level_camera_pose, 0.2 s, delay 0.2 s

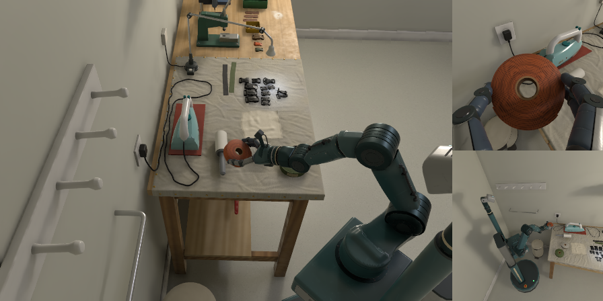R 53 952 815, -79 41 45, 51 3 86, 82, tips 0 -49 123, 10 47 123, -10 48 123. Camera 1217, 1 76 65, 100 -1 0
R513738454421541545551503586082t500500500i500500500m500500500

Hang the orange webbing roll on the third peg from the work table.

R503721438411523539540501592067t500530498i500476499m500475499
